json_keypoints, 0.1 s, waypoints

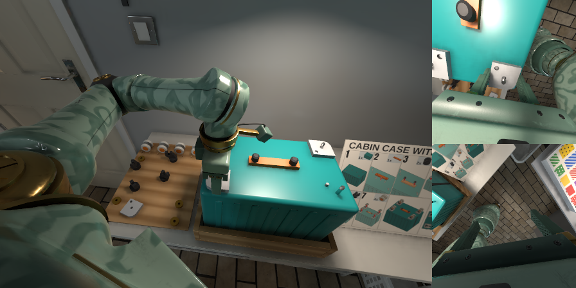R 415 -391 500, 0 0 -100, 0 -100 0, 110. L 331 191 274, 0 0 -100, -86 -51 0, 55. Base. Head 38 45. Camera 143 50 623, 56 43 -71, 61 -79 0
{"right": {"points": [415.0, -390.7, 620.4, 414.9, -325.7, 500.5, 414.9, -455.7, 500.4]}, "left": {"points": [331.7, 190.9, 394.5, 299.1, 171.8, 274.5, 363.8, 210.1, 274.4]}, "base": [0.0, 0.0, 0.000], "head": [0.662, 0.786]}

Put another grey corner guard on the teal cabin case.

{"right": {"points": [414.9, -390.5, 620.5, 414.9, -325.5, 500.5, 414.9, -455.5, 500.5]}, "left": {"points": [331.7, 190.8, 395.0, 293.8, 168.2, 275.1, 369.4, 213.5, 275.0]}, "base": [0.2, -0.6, -0.001], "head": [0.654, 0.786]}
